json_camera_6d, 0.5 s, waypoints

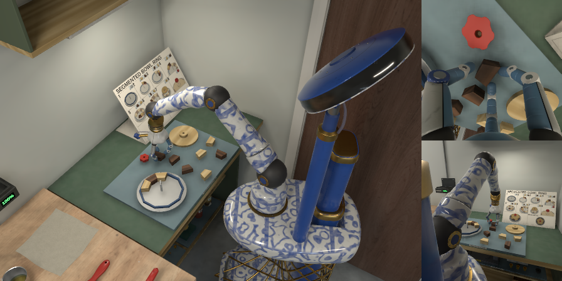R -230 54 1852, 1 71 71, 39 -65 65, 42, tips 0 -42 147, 20 11 146, -19 11 146. Base. Camera 1380, -1 -71 -70
{"arm": {"position": [-0.230, 0.054, 1.852], "rotation": [-0.920, -0.271, 0.284, 0.392, -0.652, 0.649], "gripper": 0.042, "thumb": [0.000, -0.042, 0.147], "index": [0.020, 0.011, 0.146], "middle": [-0.019, 0.011, 0.146]}, "base": [0.000, 0.000, 0.000]}

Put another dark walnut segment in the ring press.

{"arm": {"position": [-0.230, 0.054, 1.852], "rotation": [-0.924, -0.266, 0.275, 0.382, -0.656, 0.651], "gripper": 0.027, "thumb": [0.000, -0.034, 0.147], "index": [0.013, 0.008, 0.145], "middle": [-0.013, 0.008, 0.145]}, "base": [0.000, 0.000, 0.000]}
